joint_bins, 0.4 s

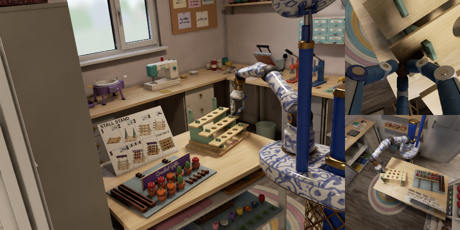R joints 26 59 13 49 2 75 -64, 646 -154 939, 4 22 -98, 71 69 18, 15, tips 0 -16 146, 13 7 146, -13 8 146. Torso joints 537. Base. Camera -791 1256 1661, 79 -51 -33, -57 -82 -10

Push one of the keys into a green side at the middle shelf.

128 124 130 138 131 124 129 0 128 129 127 127 128 128 129 128 128 128 128 128 128
